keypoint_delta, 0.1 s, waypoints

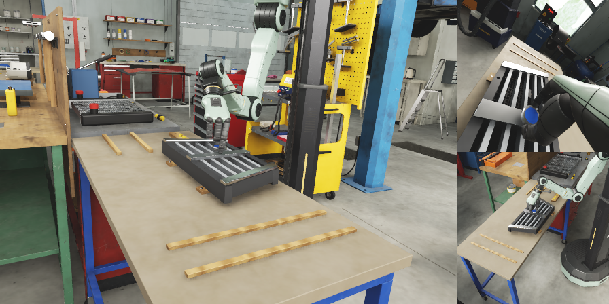R -13 305 1129, -1 100 0, 18 0 -98, 25, tips 20 26 148, 20 86 149, 8 54 76, -14 52 67. Base. Camera 398, 1 28 96, 100 -5 0

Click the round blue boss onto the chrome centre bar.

R500502502503500485497500515t503536489i505465488m500500501r500499501 B500500501
